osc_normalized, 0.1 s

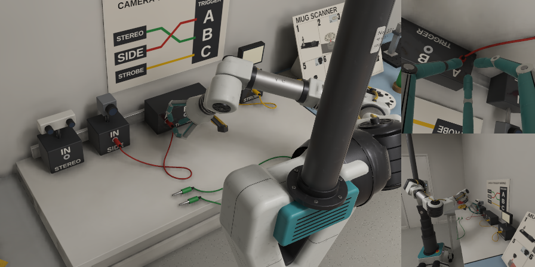R 644 -119 82, 64 11 -76, -9 99 6, 22, tips 0 -18 200, 15 8 199, -15 9 200. Camera -354 414 995, 65 -41 -64, -48 -88 7

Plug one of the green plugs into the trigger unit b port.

[-0.025, 0.005, -0.001, -0.031, 0.017, 0.028, 0.68, 0.000, -0.016, 0.000, 0.012, 0.010, 0.003, -0.019, 0.011, 0.000]
